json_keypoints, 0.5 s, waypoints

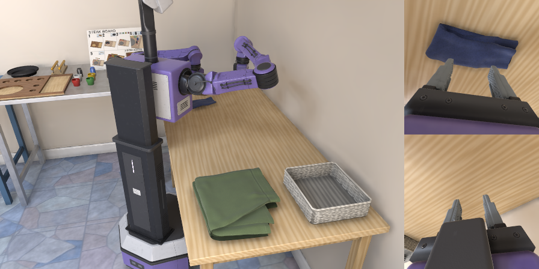R 381 -316 202, 0 0 -100, 97 26 0, 45. L 445 5 107, 1 0 -100, 80 -60 1, 70. Base. Camera -1122 -932 815, 76 44 -49, 49 -87 -2
{"right": {"points": [380.7, -315.5, 322.2, 349.3, -324.3, 202.3, 412.0, -307.5, 202.2]}, "left": {"points": [444.2, 4.8, 226.6, 480.9, -22.4, 106.9, 409.0, 31.8, 106.4]}, "base": [0.0, 0.0, 0.000]}

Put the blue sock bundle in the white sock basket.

{"right": {"points": [381.0, -315.8, 322.1, 349.6, -324.6, 202.1, 412.3, -307.8, 202.0]}, "left": {"points": [448.2, 11.5, 188.7, 481.2, -14.5, 68.7, 414.4, 36.5, 68.7]}}
